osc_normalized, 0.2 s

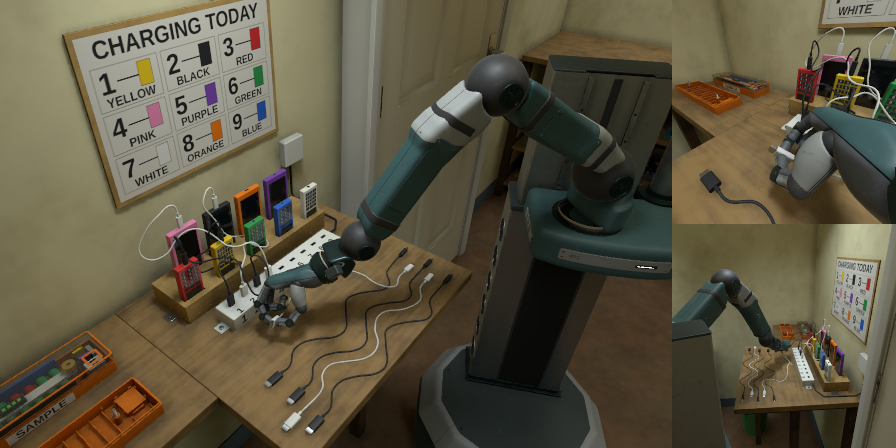R 400 -590 34, 60 -16 -78, -19 -98 6, 0, tips 18 35 106, 19 52 110, 7 45 63. Base. Camera 1011 -327 749, -79 -18 -59, -22 98 0

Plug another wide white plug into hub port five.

[0.019, -0.014, -0.118, 0.045, -0.068, -0.051, 1.00, 0.000, 0.000, 0.000, 0.001, 0.011, 0.003, 0.000, 0.000, 0.000, 0.000, 0.000, 0.000]
